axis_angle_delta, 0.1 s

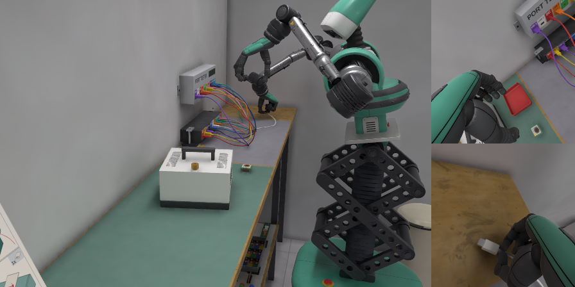R 467 -360 15, 13 -9 -99, -59 -80 0, 0, tips 17 37 106, 19 53 108, 7 43 67, -10 41 60, -21 41 54. L 373 331 308, 0 0 -100, -100 0 0, 61, tips 15 -9 125, 21 -85 126, 4 -85 125, -12 -86 122, -27 -87 110. Base. Camera 54 1741 538, 29 -91 -30, -95 -31 1

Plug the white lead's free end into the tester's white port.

right position: -0.2 0.4 0.3; rotation: -0.68 -0.20 0.71 0.7; thumb: 0.0 0.3 -0.1; index: 0.1 -0.4 -0.2; middle: 0.0 0.0 0.0; ring: 0.0 0.0 0.0; little: 0.0 0.0 0.0
left position: 0.0 0.0 0.0; gripper: 6.1; thumb: 0.0 0.0 0.0; index: 0.0 0.1 0.0; middle: 0.0 0.0 0.0; ring: 0.0 0.0 0.0; little: 0.0 0.0 0.0
base: 0.0 0.0 0.0
